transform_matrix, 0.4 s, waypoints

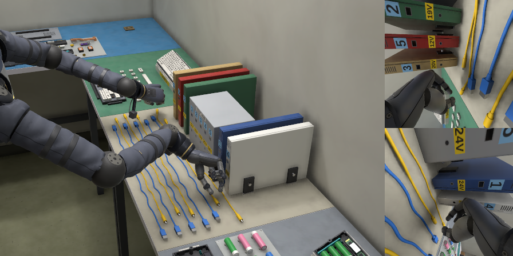R 668 -256 52, 3 -71 -70, 100 3 1, 7, tips 15 31 124, 16 62 125, 6 44 74, -9 40 66, -21 39 59. L 659 366 50, 20 72 -67, -96 26 0, 0, tips 15 -35 123, 16 -57 124, 6 -43 73, -10 -40 65, -22 -39 59. Base. Camera 167 -1375 983, 31 81 -50, 94 -35 1
right matrix: -0.015 0.999 0.034 0.668 0.699 0.035 -0.715 -0.256 -0.715 0.013 -0.699 0.052; gripper: 0.007; thumb: 0.015 0.031 0.124; index: 0.016 0.062 0.125; middle: 0.006 0.044 0.074; ring: -0.009 0.040 0.066; little: -0.021 0.039 0.059
left matrix: -0.173 -0.965 0.199 0.659 -0.646 0.264 0.717 0.366 -0.744 -0.005 -0.668 0.050; gripper: 0.000; thumb: 0.015 -0.035 0.123; index: 0.016 -0.057 0.124; middle: 0.006 -0.043 0.073; ring: -0.010 -0.040 0.065; little: -0.022 -0.039 0.059
base: 0.000 0.000 0.000

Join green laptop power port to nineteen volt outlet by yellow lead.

right matrix: -0.024 0.999 0.027 0.669 0.603 0.036 -0.797 -0.254 -0.797 -0.003 -0.603 0.050
left matrix: -0.177 -0.957 0.229 0.668 -0.582 0.290 0.760 0.367 -0.794 0.002 -0.608 0.050; gripper: 0.007; thumb: 0.015 -0.031 0.124; index: 0.015 -0.062 0.125; middle: 0.006 -0.043 0.075; little: -0.021 -0.039 0.059
